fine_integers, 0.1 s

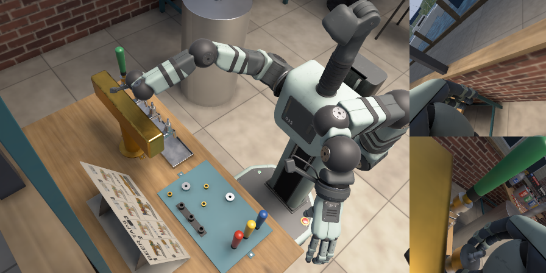R 474 -512 254, -5 -8 -100, -52 -85 9, 28, tips 12 17 105, 20 58 105, 5 58 105, -8 36 47. L 499 303 542, 1 0 -100, -66 -75 -1, 81, tips 13 10 103, 18 -89 104, 3 -89 105, -11 -90 102. Base. Camera 862 336 1237, -39 -43 -81, -80 60 7
47403,-51165,25392,29393,-8247,-464,2831,1219,1708,10452,2027,5813,10495,524,5786,10480,-828,3591,4716,49867,30293,54183,-29366,11091,-124,8060,1261,1029,10332,1774,-8900,10427,336,-8949,10526,-1055,-9013,10209,0,0,0

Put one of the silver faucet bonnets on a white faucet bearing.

47651,-51163,25554,28767,-10290,-445,1428,1319,2108,10452,2027,5713,10495,524,5686,10480,-826,3594,4708,49852,30278,54193,-29368,11092,-123,8060,1261,1029,10332,1774,-8900,10427,336,-8949,10526,-1055,-9014,10208,-3,-18,-4
